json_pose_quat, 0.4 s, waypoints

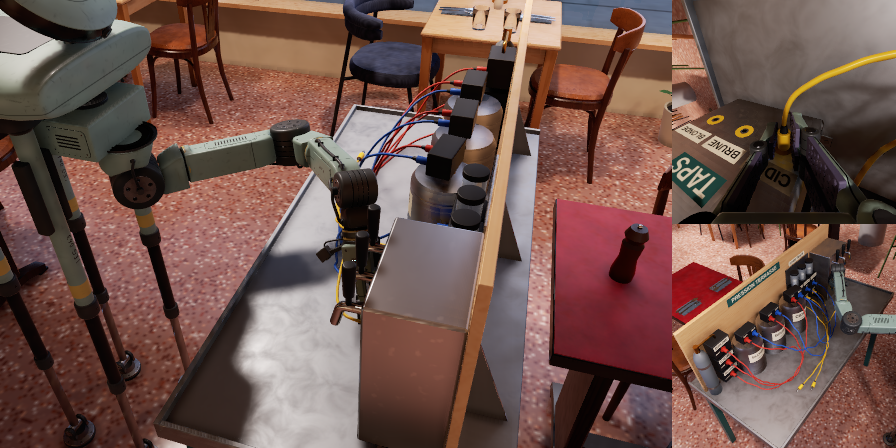R 805 -161 106, 24 -44 -87, 0 89 -45, 15. Base. Camera 978 -901 922, -24 75 -62, 95 30 0
{"arm": {"position": [0.805, -0.161, 0.106], "rotation": [0.117, -0.027, 0.966, -0.230], "gripper": 0.015}, "base": [0.000, 0.000, 0.000]}

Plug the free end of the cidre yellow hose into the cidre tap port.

{"arm": {"position": [0.804, -0.161, 0.106], "gripper": 0.031}}
